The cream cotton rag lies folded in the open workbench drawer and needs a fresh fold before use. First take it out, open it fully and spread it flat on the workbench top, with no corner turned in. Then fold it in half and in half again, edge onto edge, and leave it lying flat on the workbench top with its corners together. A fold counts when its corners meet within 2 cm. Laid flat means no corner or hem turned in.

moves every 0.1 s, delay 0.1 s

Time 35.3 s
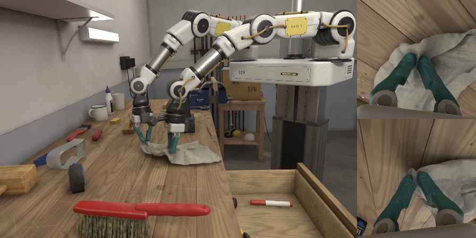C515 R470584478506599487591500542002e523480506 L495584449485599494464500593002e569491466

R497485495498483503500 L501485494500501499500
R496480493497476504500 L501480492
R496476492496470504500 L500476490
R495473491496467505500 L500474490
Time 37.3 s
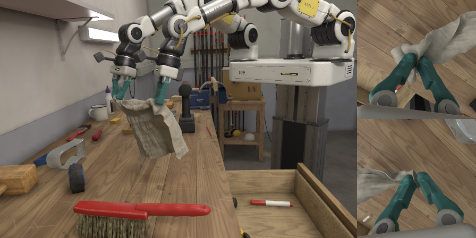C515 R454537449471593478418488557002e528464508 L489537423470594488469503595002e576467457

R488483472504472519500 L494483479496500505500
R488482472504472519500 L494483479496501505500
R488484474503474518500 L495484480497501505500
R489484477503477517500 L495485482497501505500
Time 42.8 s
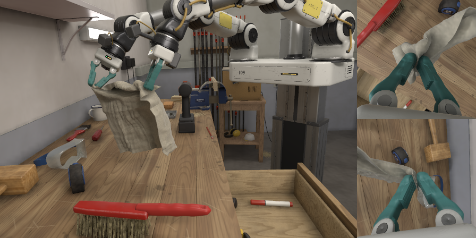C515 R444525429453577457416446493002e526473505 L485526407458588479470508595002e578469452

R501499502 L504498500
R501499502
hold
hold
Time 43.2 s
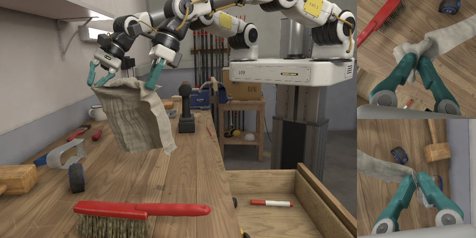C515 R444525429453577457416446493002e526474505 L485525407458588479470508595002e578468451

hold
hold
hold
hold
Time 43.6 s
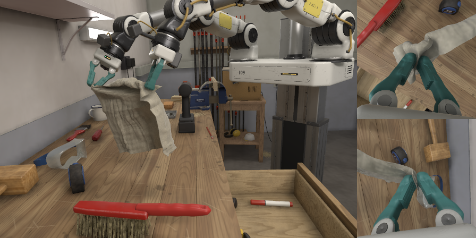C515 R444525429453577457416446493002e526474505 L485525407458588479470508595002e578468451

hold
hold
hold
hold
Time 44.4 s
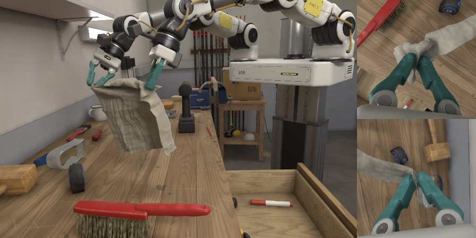C515 R444525429453577457416446493002e526474505 L485525407458588479470508595002e578468451

R500499503 L505499499
R499499503 L505499499
L505499499
R501499502
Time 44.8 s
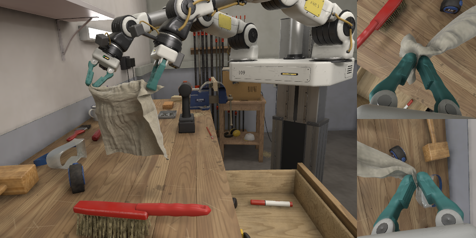C515 R442525430453577457416446493002e525475505 L487526406458588479470508595002e579467451

hold
hold
hold
hold
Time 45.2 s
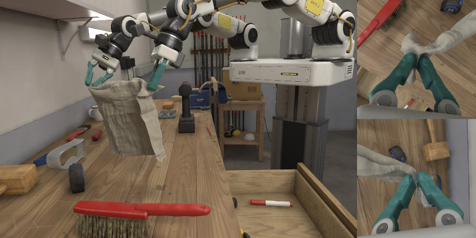C515 R442525430453577457416446493002e525475505 L487526406458588479470508595002e579467451

hold
hold
hold
hold
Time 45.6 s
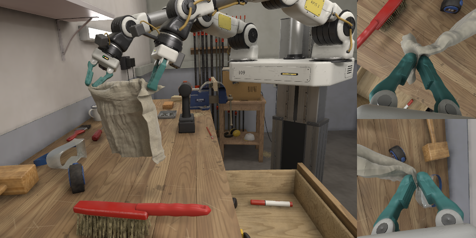C515 R442525430453577457416446493002e525475505 L487526406458588479470508595002e579467451

hold
hold
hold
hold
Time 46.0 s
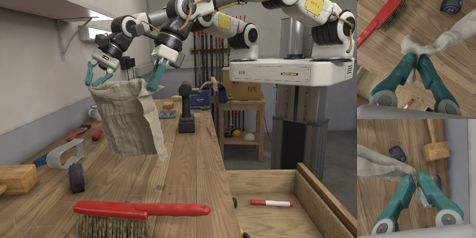C515 R442525430453577457416446493002e525475505 L487526406458588479470508595002e579467451

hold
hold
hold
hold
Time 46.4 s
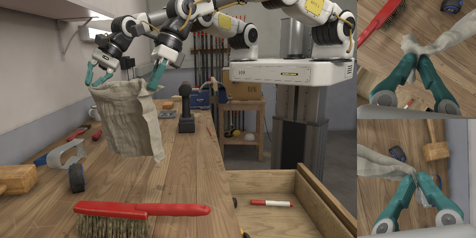C515 R442525430453577457416446493002e525475505 L487526406458588479470508595002e579467451

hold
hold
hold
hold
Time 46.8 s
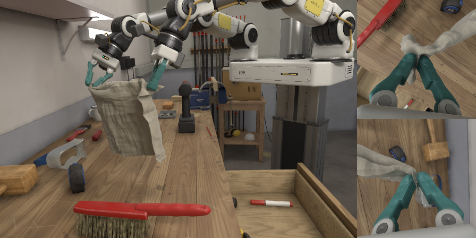C515 R442525430453577457416446493002e525475505 L487526406458588479470508595002e579467451

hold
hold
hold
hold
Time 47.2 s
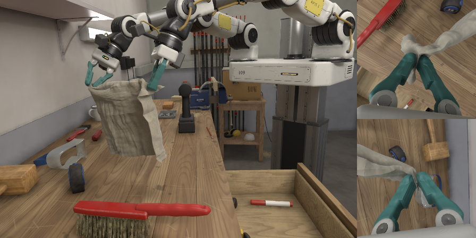C515 R442525430453577457416446493002e525475505 L487526406458588479470508595002e579467451

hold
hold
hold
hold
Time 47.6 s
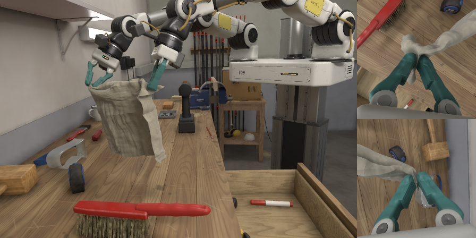C515 R442525430453577457416446493002e525475505 L487526406458588479470508595002e579467451

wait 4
R503506501 L502506501501499500500
R504515501500501500500 L502515502502497499500
R506527506502502498500 L504527507504495496500
R510534513505502494500 L508534514506495493500
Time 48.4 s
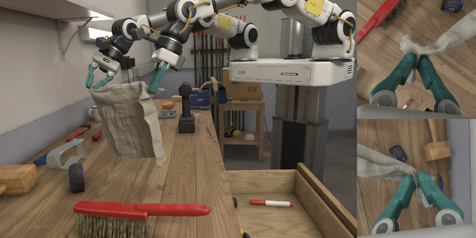C515 R442528430453577457416446494002e525476505 L487529406459589480468507595002e578468451

R516535524510502489500 L516534525506496491500
R522530533513501484500 L522530533506498490500
R525526539514501484500 L525527538506499490500
R526526540512500486500 L525527538505500490500
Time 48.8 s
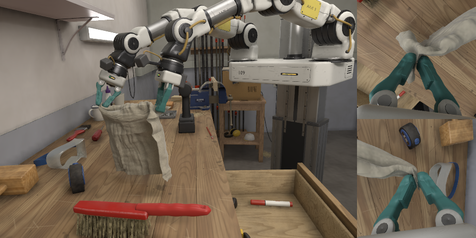C515 R447542438463588469410458490002e524477506 L491542415470594486463502593002e577470453

R525528538509500489500 L524528537504500492500
R524530536507500490500 L523530536503500493500
R523530536507500492500 L522529535503500494500
R523530536506500492500 L523530535502501494500
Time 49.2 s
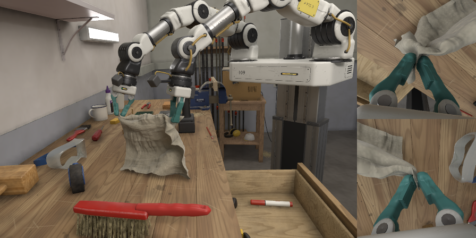C515 R456554454478596482404475485002e523471510 L500554431481598492463501593002e576467458

R523529536506500493500 L523530534502500494500
R523529535505500493500 L523529535502500494500
R522528535505500493500 L523529535503500494500
R522529535506500492500 L523530535503500494500
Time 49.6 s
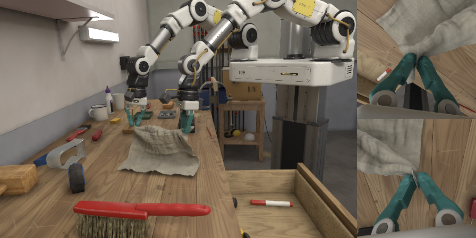C515 R464567469487599490402485484002e521469514 L508567445489599495463501593002e574467464

R522529535506500493500 L522529534502500494500
R522528534505500494500 L522529533502500495500
R520524531503500495500e496506504 L520524530502500496500
R518521527503500497500e497505503 L518521527
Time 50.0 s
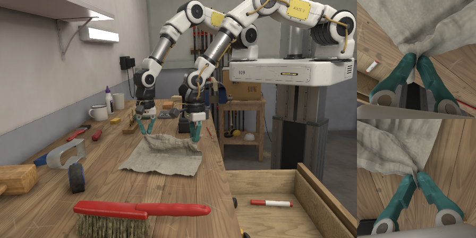C515 R472579484496600498402496483002e519471517 L516580460497600498463501593002e571471469

R517519525502500498500e496505505 L516519525
R516517524 L516518524
R513514520 L514514520
R510510515 L510510514
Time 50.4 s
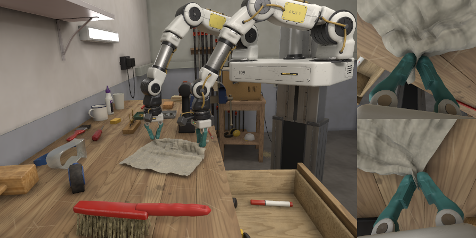C515 R478588495500600500401500483002e517472519 L522588471499600499464500593002e570474475

R506505508 L506506507
R503501502 L503501502
hold
L501499500500500499500
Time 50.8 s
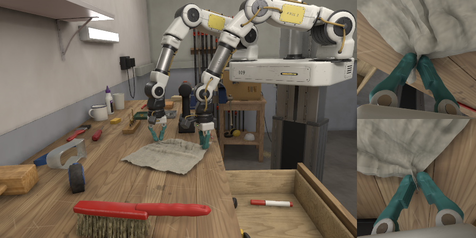C515 R480591499500600500401500483002e516473521 L524592475499600500463500593002e569475477

hold
L501499500500500500500
hold
hold
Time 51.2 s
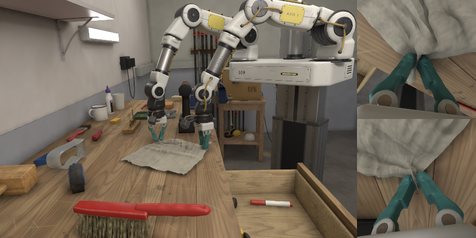C515 R480591499500600500401500483002e516473521 L524592475500600500463500593002e569475477

R501498499
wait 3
R501499500
hold
hold
R504497502 L501499501
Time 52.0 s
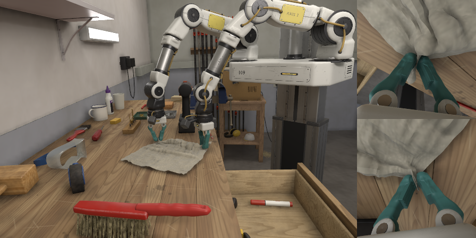C515 R480591499500600500401500483002e516473520 L524591475500600500463500593002e569475477

R506496504500500500530
R506497505 L502501501
R504498504 L503503500
R502498502 L502503500
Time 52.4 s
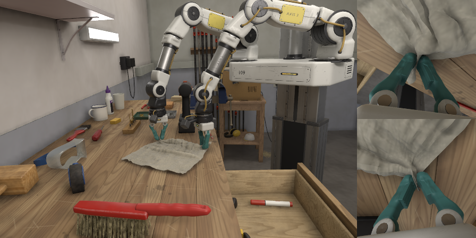C515 R481590501500600500401500483006e517471521 L524592475500600500463500593002e569475477

R501496500 L501502500500500500528
R501492500
R502488500
R502484500 L502497500
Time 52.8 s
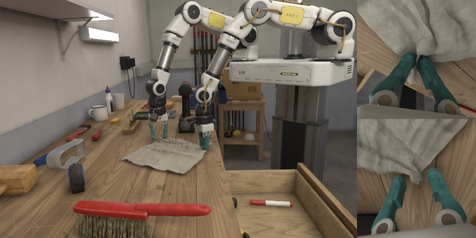C515 R481588501500600500401500483032e517470522 L524593475500600500463500593008e569476477

R502482500 L502496500500501500515
R501485500500497500500 L501491500500504500500
R501490500500492500500 L501485500500509500500
R500491499500485500500 L501478499500516500500
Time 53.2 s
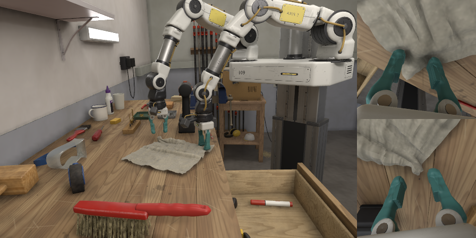C515 R481582501500600500402500480032e519465523 L524590475500600500467500594032e570475477

R500490497500480500500 L500472497500523500500
R496491492500476500500 L497474490500527500500
R492494486500475500500 L493481483501528500500
R487497479500475500500 L488491475501529500500
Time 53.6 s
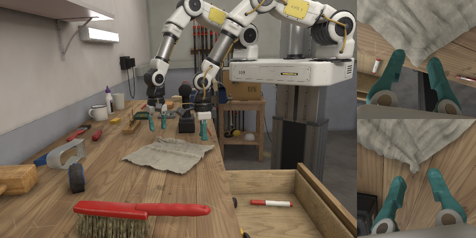C515 R480579499500600500412500452032e518463525 L523581473500600500499500600032e572467474

R483500474500475500500 L486497469500529500500
R482501473500476500500 L485500467500528500500
R483500474500477501500 L486501470500526500500
R488499480499482501500 L489501477500520501500
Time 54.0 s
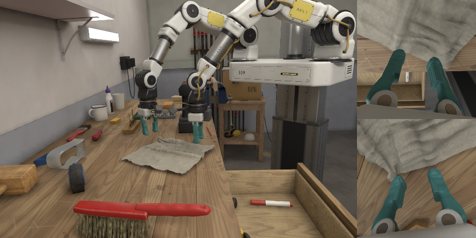C515 R473580488500600501434501425032e516470523 L517579460500600500539500592032e573470464

R493499487499488501500 L493500484500514501500
R497499494 L498499492
R500499498500498500500 L501499498500502500500
R501499500500500500500
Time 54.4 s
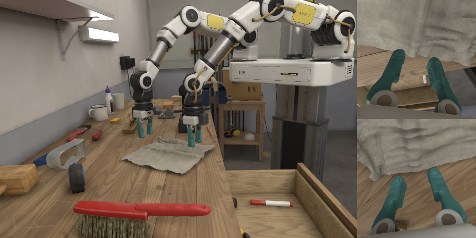C515 R470580483500600500446500416032e515475522 L515580454500600500554500584032e573474459

L501499500
hold
R505500499500500500481 L497500501500500501500
R509502500 L491502503501500503500
R517506501 L479505507503500505500
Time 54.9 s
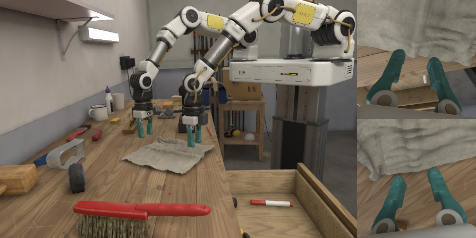C515 R470580483500600500446500416032e515475522 L514580454500600500554500584032e573475459

R526510501 L465509510506500508500
R530514502 L459514512507500510500
R528519504 L461519511506500510500
R521520505 L472521508504500507500
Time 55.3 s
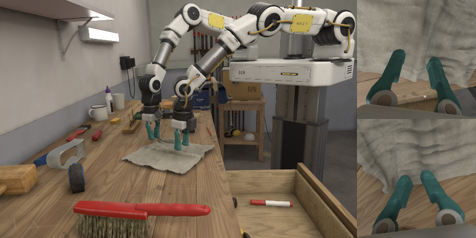C515 R479584484500600500446500416013e516473520 L501584457490599507554500584032e571487459

R510518506 L488520503
R503513507 L498515501
R501508509 L502510500
R500503512 L502504500
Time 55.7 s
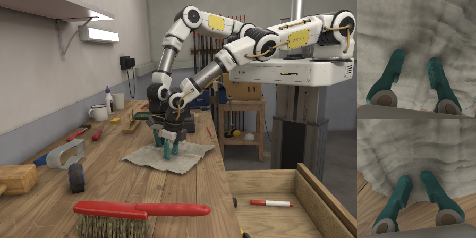C515 R484592487500600500446500416013e516476519 L494592459485598510554500584032e570503463

R500501517 L503504500500500501500
R498501520
R498501521
R498501523
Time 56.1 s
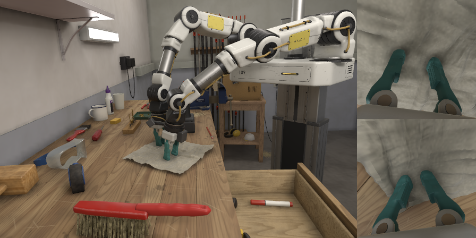C515 R483593493500600500446500416013e515475522 L493592459483598510554500584032e570503462

R498501523
R498501523
R498501524
R499501524
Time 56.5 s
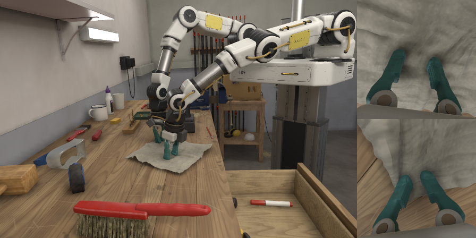C515 R482593501500600500446500416012e513474527 L493592459483598510554500584032e570503462

R499501524
R498497522 L503500500
R499489519 L503492499
R497479506500500501519 L505480498499500499500
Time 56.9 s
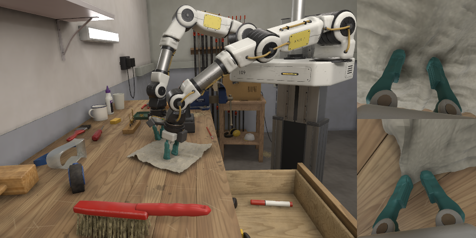C515 R481592509500600500446500416013e512472533 L494592459484598510554500584032e570503462

R495468491 L513468496498500498500
R491470473 L524470494497500496500
R486482458 L533481491496500493500
R483492451 L536491490495500492500
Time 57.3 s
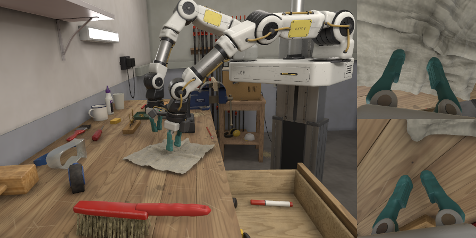C515 R478582507499600500446499416013e515466534 L498583458486599508554501584032e571487459

R483496451 L535495491494499492500
R486497459500500500500 L530496492495499493500
R491497471 L523497495497500495500
R496497482 L515498497498500496500
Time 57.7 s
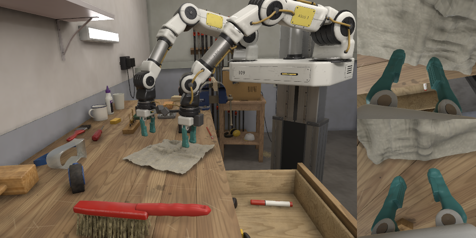C515 R471580488500600500446500416032e515473524 L511580455496600501553501585032e572476459

L508498499499500498500
hold
hold
hold
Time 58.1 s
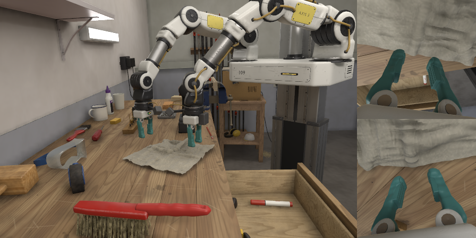C515 R470580483500600500446500416032e515475522 L515580454500600500553501584032e573474459

R501499500
hold
L501499499
L500499499
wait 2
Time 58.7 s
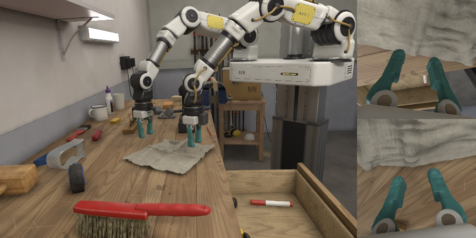C515 R470580483500600500446500416032e515475522 L514580454500600500554500584032e573475459

hold
R506500503500502500482 L497501499500499501500
R512501507500505500500 L492502497501497502500
R521502512500509500500 L484504495502495503500
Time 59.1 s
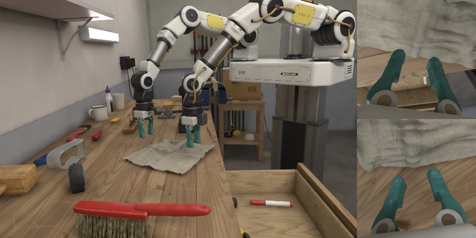C515 R471580484500600500444500417032e515475522 L513580454499600500553501585032e573475459

R528503516500512500500 L477506494503494505500
R532504519500513500500 L473507493503493506500
R532504519500513500500 L473507493503492506500
R526503516500511499500 L479506495503494505500
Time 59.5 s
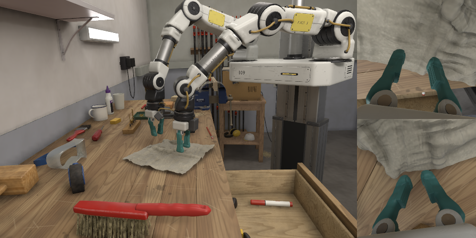C515 R482582491499600499431499427014e517468523 L503583451493600503545500589032e571484458

R517501510501507499500 L487503496502496504500
R509500505 L494501498
R504499501500501500500
R502499500 L501499500
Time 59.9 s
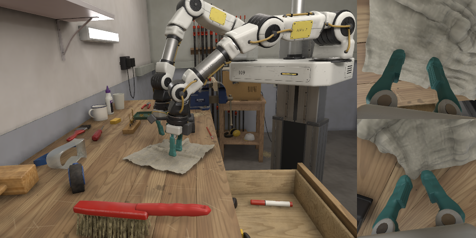C515 R487583495500600500425500434014e519464523 L498585449489599505540500592032e571492458

hold
hold
R501500500500504500513
R502502500500510500500 L502500500
R502504501500518500500 L502502500
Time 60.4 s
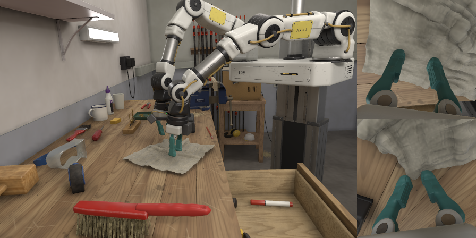C515 R487583495500600500424500435014e519464523 L498585449489599505540500592032e571492458

R503505502501524500500 L502503500
R503506502501528500500 L501504500500499500500
R502507501500530500500 L502505500
R502509501500527500500 L502507500
